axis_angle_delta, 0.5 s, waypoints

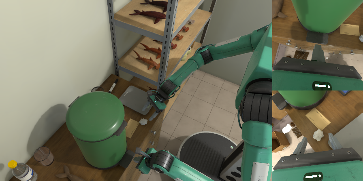R 517 215 87, 29 52 -80, 87 -49 0, 70. L 427 488 98, 61 0 -79, -1 -100 0, 0. Camera 243 797 1079, 33 -54 -77, -85 -52 0

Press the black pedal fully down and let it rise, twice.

right position: 0.0 0.0 0.0
left position: 4.8 0.2 -1.9
